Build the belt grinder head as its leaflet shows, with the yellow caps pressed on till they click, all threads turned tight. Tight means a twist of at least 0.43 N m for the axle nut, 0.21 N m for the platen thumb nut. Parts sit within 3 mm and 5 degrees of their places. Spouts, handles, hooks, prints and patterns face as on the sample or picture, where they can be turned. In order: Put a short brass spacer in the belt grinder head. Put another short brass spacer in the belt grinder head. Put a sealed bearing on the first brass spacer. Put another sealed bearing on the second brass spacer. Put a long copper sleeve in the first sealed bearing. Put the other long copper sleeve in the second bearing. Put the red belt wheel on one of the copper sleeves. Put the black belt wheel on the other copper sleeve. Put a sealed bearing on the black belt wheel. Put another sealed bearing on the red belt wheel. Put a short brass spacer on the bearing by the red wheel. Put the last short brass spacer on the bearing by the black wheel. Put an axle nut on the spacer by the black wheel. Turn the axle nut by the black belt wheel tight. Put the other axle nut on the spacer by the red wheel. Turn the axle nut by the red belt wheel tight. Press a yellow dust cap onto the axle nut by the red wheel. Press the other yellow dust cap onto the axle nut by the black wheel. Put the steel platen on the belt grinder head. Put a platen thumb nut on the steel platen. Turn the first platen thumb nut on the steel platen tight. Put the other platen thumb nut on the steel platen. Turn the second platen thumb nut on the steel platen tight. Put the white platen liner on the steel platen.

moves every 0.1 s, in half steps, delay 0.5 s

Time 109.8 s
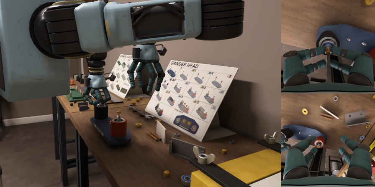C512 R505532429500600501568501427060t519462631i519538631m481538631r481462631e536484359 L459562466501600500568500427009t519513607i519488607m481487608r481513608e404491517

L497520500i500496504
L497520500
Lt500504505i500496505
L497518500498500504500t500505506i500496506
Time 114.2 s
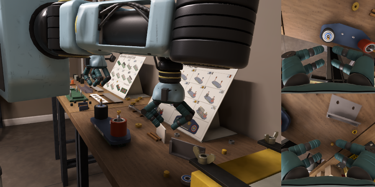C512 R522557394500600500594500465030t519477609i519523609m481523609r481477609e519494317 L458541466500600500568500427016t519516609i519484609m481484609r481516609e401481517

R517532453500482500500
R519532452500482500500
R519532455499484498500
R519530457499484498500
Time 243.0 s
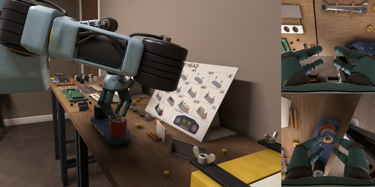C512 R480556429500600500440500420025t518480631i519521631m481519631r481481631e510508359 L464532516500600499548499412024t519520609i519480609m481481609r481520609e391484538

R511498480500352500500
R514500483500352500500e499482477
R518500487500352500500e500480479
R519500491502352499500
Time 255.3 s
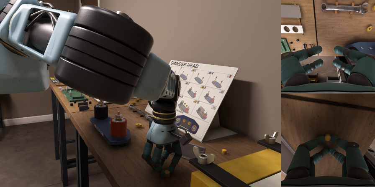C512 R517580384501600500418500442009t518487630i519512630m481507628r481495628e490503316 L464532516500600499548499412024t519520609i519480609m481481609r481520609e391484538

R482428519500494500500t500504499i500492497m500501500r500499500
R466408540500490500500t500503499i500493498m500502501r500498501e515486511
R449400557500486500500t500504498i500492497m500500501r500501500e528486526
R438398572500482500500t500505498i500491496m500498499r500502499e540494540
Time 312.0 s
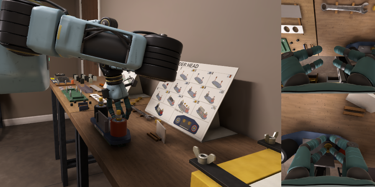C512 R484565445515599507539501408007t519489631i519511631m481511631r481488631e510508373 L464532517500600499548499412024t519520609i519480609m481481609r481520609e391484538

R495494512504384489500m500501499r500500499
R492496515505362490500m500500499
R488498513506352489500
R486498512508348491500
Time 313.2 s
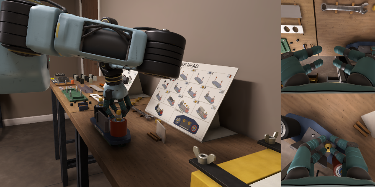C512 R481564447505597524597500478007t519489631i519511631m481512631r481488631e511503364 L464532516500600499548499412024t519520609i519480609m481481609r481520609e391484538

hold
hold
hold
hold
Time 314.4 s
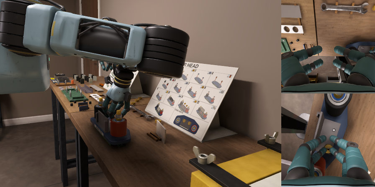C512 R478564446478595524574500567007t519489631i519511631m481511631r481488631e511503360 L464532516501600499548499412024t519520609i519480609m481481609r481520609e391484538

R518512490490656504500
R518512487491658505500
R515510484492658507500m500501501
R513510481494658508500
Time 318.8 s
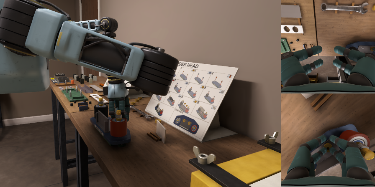C512 R485565442513599498482500402007t519489631i519511631m481511631r481489631e508514373 L464532516501600499548499412024t519520609i519480609m481481609r481520609e391484538

R496492511502400490500m500501500r500500501
R493494514504370489500m500499500r500501500
R491496514504356489500
R486498512506348489500
R484498509509346492500
R481498506510346494500
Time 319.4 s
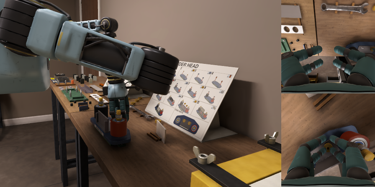C512 R485565443515599500500500400007t519489631i519511631m481512631r481487631e509512373 L464532517500600499548499412024t519520609i519480609m481481609r481520609e391484538

R480498501513346497500
R482496497514346498500
R482498494513346502500
R485498492512346505500
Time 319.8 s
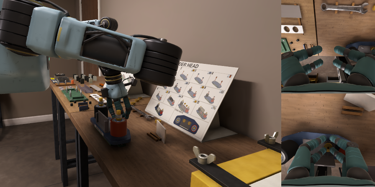C512 R483564446514598515572500431007t519489631i519511631m481512631r481488631e510507369 L464532516500600499548499412024t519520609i519480609m481481609r481520609e391484538

R488502492511372506500
R492510494508418503500
R497514497503482500500
R503512500497546497500e500500500
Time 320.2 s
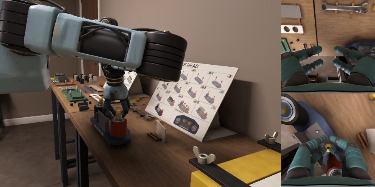C512 R480564447497596527599500510007t519489631i519511631m481511631r481488631e511504361 L464532516500600499548499412024t519520609i519480609m481481609r481520609e391484538

R508512503495598497500e500500506
R512512505490630498500
R515512502490648498500
R518512500490654501500
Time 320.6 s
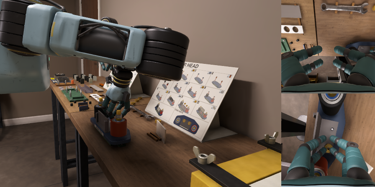C512 R478565446478595524573500568007t519489631i519511631m481511631r481488631e511504360 L464532516500600499548499412024t519520609i519480609m481481609r481520609e391484538

R519512494491658502500m500501500
R518512490493658504500
R517512486491658505500
R514510483492658507500m500501501
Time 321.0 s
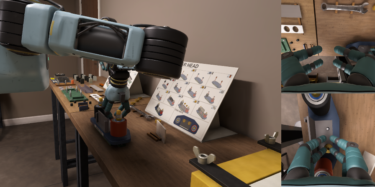C512 R479565447493596527597500525007t519489631i519511631m481511631r481488631e511504362 L464532516501600499548499412024t519520609i519480609m481481609r481520609e391484538

R511510480494658508500
R509510477497658508500
R506506479498630507500
R502496485500584503500
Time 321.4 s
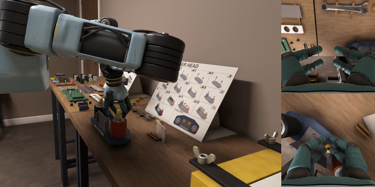C512 R483565447512598518581501442007t519489631i519511631m481511630r481489631e510508369 L464532516500600499548499412024t519520609i519480609m481481609r481520609e391484538

R500492494500520497500r500500501
R500492503499454493500m500502501
R496492511501404489500m500501500
R492496515504372489500
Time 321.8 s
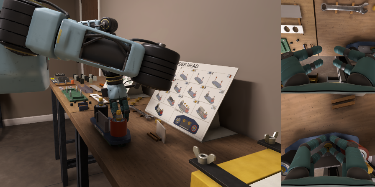C512 R485566444514599502508501400007t519489631i519511631m481511630r481489631e508513373 L464532517500600499548499412024t519520609i519480609m481481609r481520609e391484538

R489496515505356490500m500499500
R486498512506348489500
R484498509509346492500
R483498504510346494500
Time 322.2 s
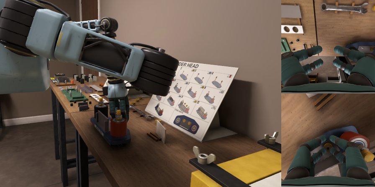C512 R485565443515599500500500400007t519489631i519511631m481512631r481489632e508513373 L464532516500600499548499412024t519520609i519480609m481481609r481520609e391484538

R482498500513346497500
R483496499514346498500
R482496494514346501500
R485498492512346505500
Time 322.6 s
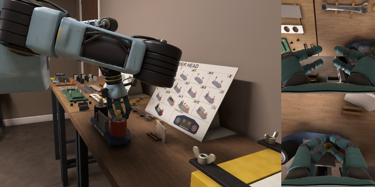C512 R483565446514598515572500431007t519489631i519511631m481511631r481489632e510508369 L464532516500600499548499412024t519520609i519480609m481481609r481520609e391484538

R488498492510372505500
R492498494508416503500
hold
hold
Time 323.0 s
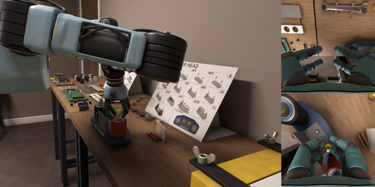C512 R480564447497596527599500510007t519489631i519511631m481511631r481489632e511505361 L464532516500600499548499412024t519520609i519480609m481481609r481520609e391484538

hold
hold
R499508498
R499516498500508500500
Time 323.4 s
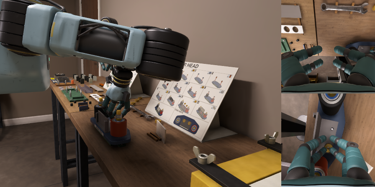C512 R478564446478595523572500569007t519489631i519511631m481511631r481489632e511504360 L464532516500600499548499412024t519520609i519480609m481481609r481520609e391484538

R501516502496542498500
R505514503495582497500
R511514504492618497500r500499500
R514512504490640498500r500499500
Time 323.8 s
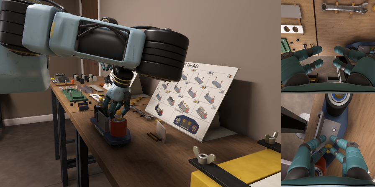C512 R478564446477594523570500571007t519489631i519511631m481511631r481489632e511505360 L464532516500600499548499412024t519520609i519480609m481481609r481520609e391484538

R518512500490650501500e499514533
R519512497491656502500m500501500
R519512491493656504500
R516512488491658505500
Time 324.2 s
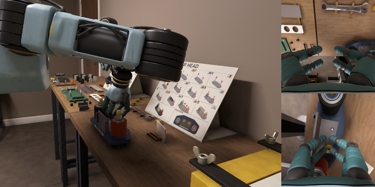C512 R478565447485595526586500551007t519489631i519511631m481511631r481489631e511505360 L464532516501600499548499412024t519520609i519480609m481481609r481520609e391484538

R514510483492658507500m500501501r500500501
R511510480494658508500
R506510476495656510500
R503510476498648510500
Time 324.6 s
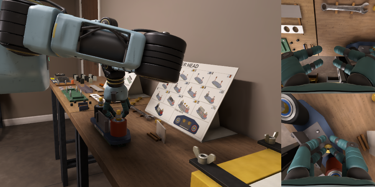C512 R482565448507597523596500471007t519489631i519511631m481511630r481488631e510507366 L464532517500600499548499412024t519520609i519480609m481481609r481520609e391484538

R500502482498608507500
R498494489498554501500m500502501
R496492498499484496500
R497492508501426492500m500501501
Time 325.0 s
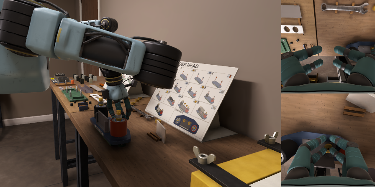C512 R485566445516598507539501408007t519489631i519511631m481511630r481489631e509512372 L464532517500600499548499412024t519520609i519480609m481481609r481520609e391484538

R496494514502384490500
R492496515504362489500m500499500
R489498512506352489500
R485498510508346491500
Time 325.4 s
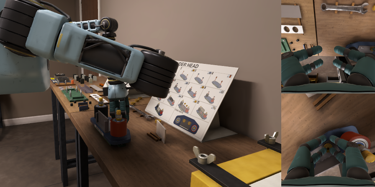C512 R485566443513599498486500401007t519489631i519511631m481512631r481488631e508515373 L464532516500600499548499412024t519520609i519480609m481481609r481520609e391484538

R482498507509346492500
R483496504512346495500
R480498499511346498500
R482498497514346501500
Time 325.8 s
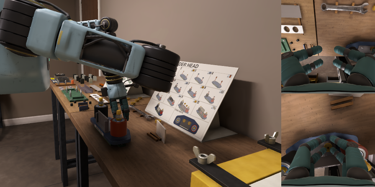C512 R484565445516598509546500411007t519489631i519511631m481512632r481488631e509510371 L464532516500600499548499412024t519520609i519480609m481481609r481520609e391484538

R483498493514346504500
R486498491512354505500
R491506492510394505500
R493514495505446503500
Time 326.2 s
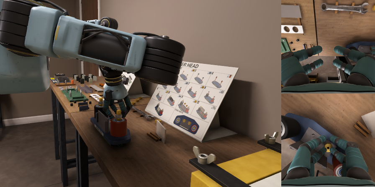C512 R481565447505597524598500478007t519489631i519511631m481512632r481488631e511506364 L464532516500600499548499412024t519520609i519480609m481481609r481520609e391484538

R500514500500516500500
R504512502495574497500
R510514505492618497500
R514512504490640498500
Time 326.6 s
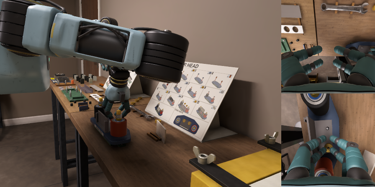C512 R478564446482595525581500558007t519489631i519511631m481512632r481488631e511505360 L464532516500600499548499412024t519520609i519480609m481481609r481520609e391484538

R517512501489652499500
R519512497490656501500
R518512493491658502500
R516512488493658504500
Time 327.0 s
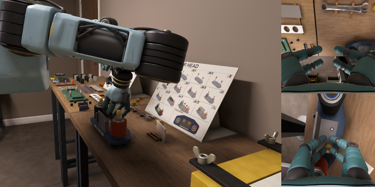C512 R478565447484595526586500551007t519489631i519511631m481512631r481488631e511506360 L464532516501600499548499412024t519520609i519480609m481481609r481520609e391484538

R515512484492658507500
R513512481494658508500e489530536
R507512478497658508500
R504510478498650507500
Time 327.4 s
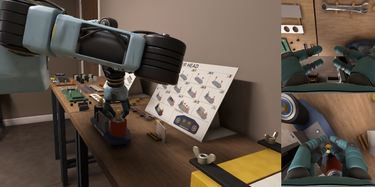C512 R482565447506597523596500471007t519489631i519512631m481511631r481488631e510508366 L464532517500600499548499412024t519520609i519480609m481481609r481520609e391484538

R501510483498608504500
R499510487498562501500m500501501
hold
hold
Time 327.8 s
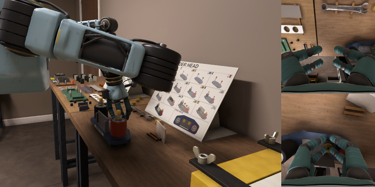C512 R484566445515599507539501408007t519489631i519511631m481511631r481488631e509513372 L464532516500600499548499412024t519520609i519480609m481481609r481520609e391484538

hold
Rr500500501
R499504496
R499496496
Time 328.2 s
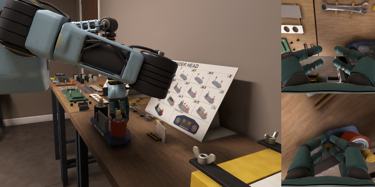C512 R485566443513599498484500401007t519489631i519511631m481511631r481489631e507516373 L464532516501600499548499412024t519520609i519480609m481481609r481520609e391484538

R499492498500480497500m500502501
R500492506500440494500
R496494511502398490500m500500499
R492496515504370489500m500499499r500500499
R489496515505356488500
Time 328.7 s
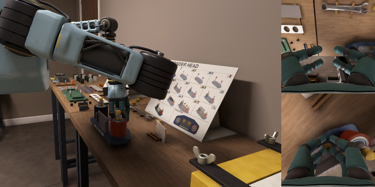C512 R485566443513599498482500402006t519489631i519511631m481511631r481488631e507516373 L464532517500600499548499412024t519520609i519480609m481481609r481520609e391484538

R488496513506350489500
R485498510509346492500
R483498504510346494500
R482498500513344497500
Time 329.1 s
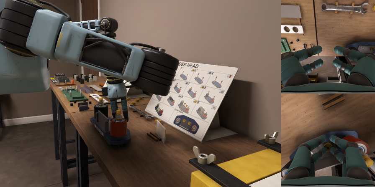C512 R484565444516599505527500404007t519489631i519511631m481512631r481488632e509513373 L464532516500600499548499412024t519520609i519480609m481481609r481520609e391484538

R482498497513346499500
R482498494513346502500
R485496492514346504500
R488502492512372505500
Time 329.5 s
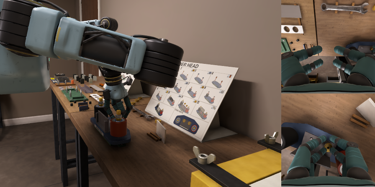C512 R482565447510597521590500457007t519489631i519511631m481511631r481489631e510508367 L464532516500600499548499412024t519520609i519480609m481481609r481520609e391484538

R492510494508418503500
R496516498503482500500
R501512502496546498500
R507512505492598497500
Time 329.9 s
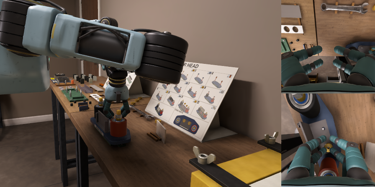C512 R479564447487596526591501542007t519489631i519511631m481511631r481488631e511506360 L464532516500600499548499412024t519520609i519480609m481481609r481520609e391484538

R512512505490630498500m500500501r500500501
R515512502490648498500
R517512498492654499500
R517512496491658502500
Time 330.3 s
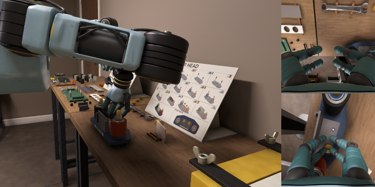C512 R478565446480595525578500563007t519489631i519511631m481511630r481489630e510506360 L464532516501600499548499412024t519520609i519480609m481481609r481520609e391484538

R518512490493658504500r500500501
R517512486492658507500
R514512483492658507500
R509512479494658508500m500501502
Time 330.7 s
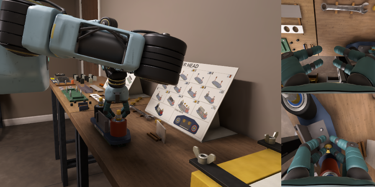C512 R481565447502597525600500493007t519489631i519511631m481511630r481489631e510507363 L464532517501600499548499412024t519520609i519480609m481481609r481520609e391484538

R506510476497658508500
R503506479500630506500r500499502
R500498484500584503500
R498494494500520497500
